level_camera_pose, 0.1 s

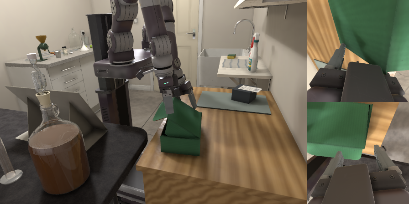R 39 316 698, 9 99 4, 5 3 -100, 82. L 146 417 884, 32 94 -13, -79 34 51, 63. Base. Camera 519, -2 40 92, 100 5 0
R510579424509599504505503400082 L536604471532594487421534551063 B500500500

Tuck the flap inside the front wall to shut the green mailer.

R509579429507600503534500406082 L537606471532594488421534551063
